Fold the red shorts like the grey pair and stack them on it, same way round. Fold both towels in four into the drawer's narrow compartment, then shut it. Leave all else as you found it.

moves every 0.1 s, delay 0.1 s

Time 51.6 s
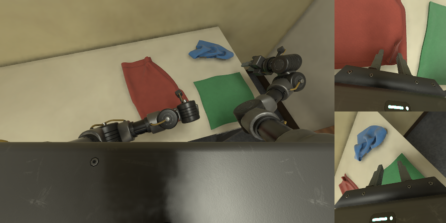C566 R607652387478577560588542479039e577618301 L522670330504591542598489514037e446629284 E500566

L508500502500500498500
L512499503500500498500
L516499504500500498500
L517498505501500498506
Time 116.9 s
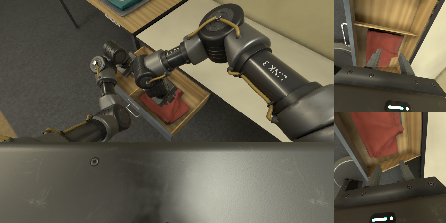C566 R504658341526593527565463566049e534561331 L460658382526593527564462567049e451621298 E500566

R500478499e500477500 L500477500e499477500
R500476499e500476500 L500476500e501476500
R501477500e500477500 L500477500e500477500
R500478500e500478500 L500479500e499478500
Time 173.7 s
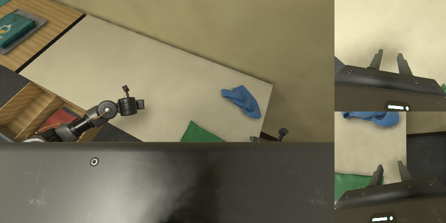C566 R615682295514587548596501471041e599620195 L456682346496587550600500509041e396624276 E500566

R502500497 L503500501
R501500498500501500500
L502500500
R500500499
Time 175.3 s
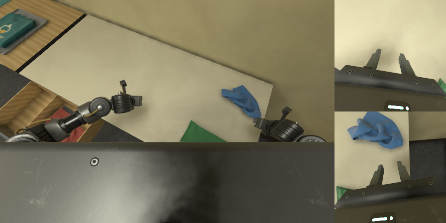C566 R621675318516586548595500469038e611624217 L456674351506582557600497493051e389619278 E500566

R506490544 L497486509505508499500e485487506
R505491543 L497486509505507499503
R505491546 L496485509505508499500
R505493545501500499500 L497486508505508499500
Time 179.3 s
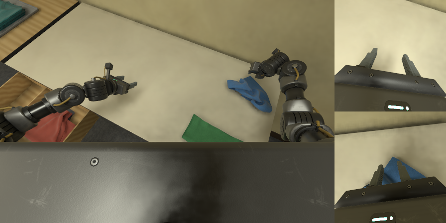C566 R626667389516587546595500469038e611613289 L451652365536564568588500453070e371603281 E500566

R505513503498500501500
R507518505498500501500
R508520506498500501500
R507521505
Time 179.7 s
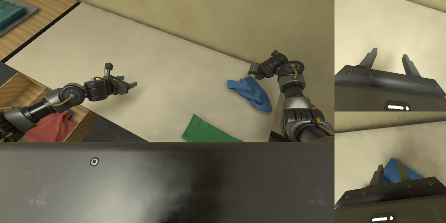C566 R628672390515588544595500469038e611611292 L451652365536564568588500453070e371603281 E500566

R506516504499500500500
R503510502499500500500
hold
hold
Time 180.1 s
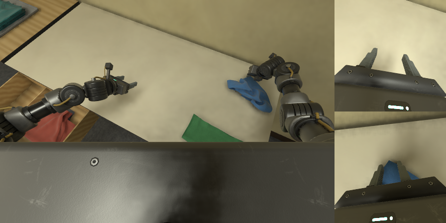C566 R630678391514589543595500469038e610609296 L451652365536564568588500453070e371603281 E500566

hold
hold
R500502500
R500505500
R500507500
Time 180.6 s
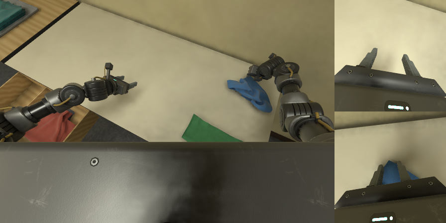C566 R630678391514589543595500469038e610609296 L451652365536564568588500453070e371603281 E500566

R500506500
R500506500
R500506500500500500497
R500500500
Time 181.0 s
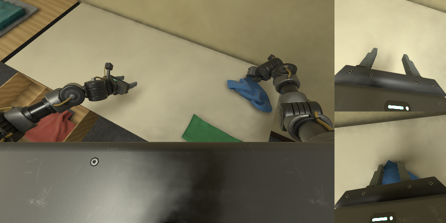C566 R630680392514589543595500469038e609609297 L451652365536564568588500453070e371603281 E500566

hold
hold
hold
hold
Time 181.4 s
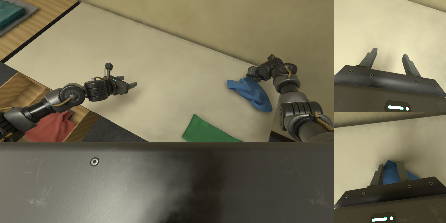C566 R630680391514589543595500469035e609609297 L451652365536564568588500453070e371603281 E500566

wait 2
R500501500
R500502500
R500503500
R500503500500500500497
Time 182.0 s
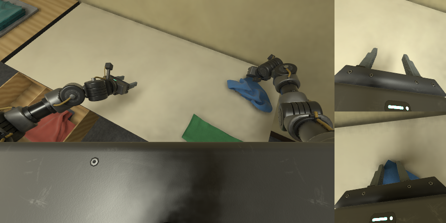C566 R630680392514589543595500469035e609609297 L451652365536564568588500453070e371603281 E500566

R500503500500500500505
hold
hold
R500504500500500500497
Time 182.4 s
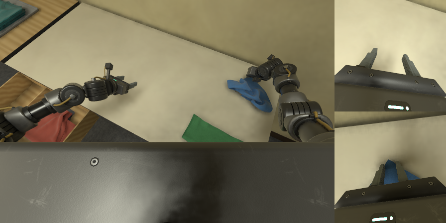C566 R630680392514589543595500469030e609609297 L451652365536564568588500453070e371603281 E500566

R500504500500500500496
hold
hold
R500503499499500501496
hold
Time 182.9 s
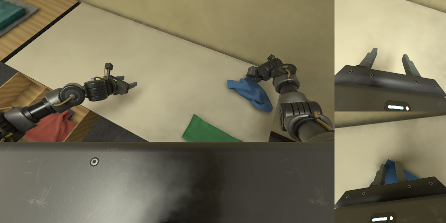C566 R630680392515589543595500469026e609609297 L451652365536564568588500453070e371603282 E500566

R500504500
hold
R500504500500500500494
hold
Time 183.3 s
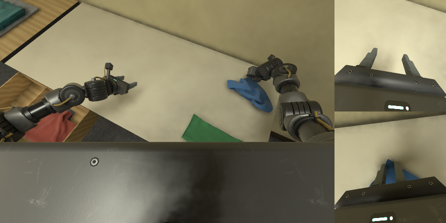C566 R630680392514589543595500468023e609609298 L451652365536564568588500453070e371603282 E500566

R500503499500500500496
hold
R500504499499500500495
hold
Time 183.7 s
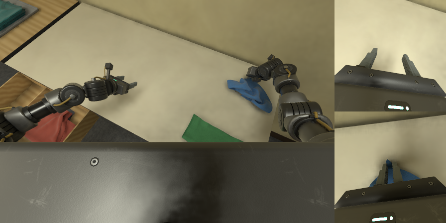C566 R630680392514589543595500468014e609609297 L451652365536564568588500453070e371603281 E500566

R500504500499500500497
hold
hold
hold
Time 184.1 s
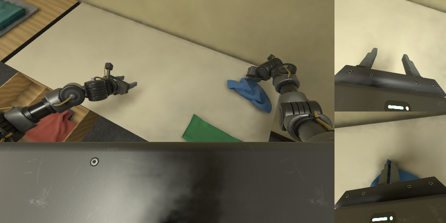C566 R630680392514589543595500468005e609609298 L451652365536564568588500453070e371603282 E500566

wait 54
R499493498501499500500
R498484496502498499500
R497476496504498499500
R494473495504498499500
R493470495504498499500
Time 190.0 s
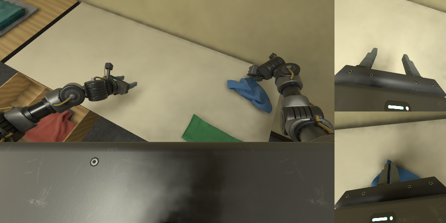C566 R629675390514588545595500470005e611611293 L451652365536564568588500453070e371603281 E500566

R492469495504498499500
R491468496505498499500
R490468495505498499500
R488467495505497499500
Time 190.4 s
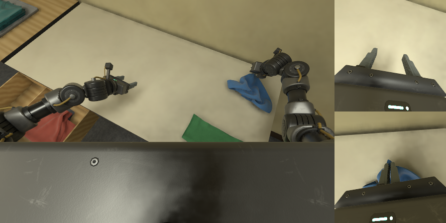C566 R626663388514585551596500473005e613614287 L451652365536564568588500453070e371603281 E500566

R486466494505497499500
R485467494505497499500
R484468494505497498500
R481468495505495499500
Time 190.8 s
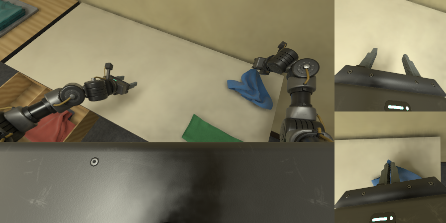C566 R621650386514581557597500476005e612616284 L451652365536564568588500453070e371603281 E500566

R479468495505493500500
R476468496505491500500e492500508
R472467496505490500500e498495510
R468467497505490500500e507489511
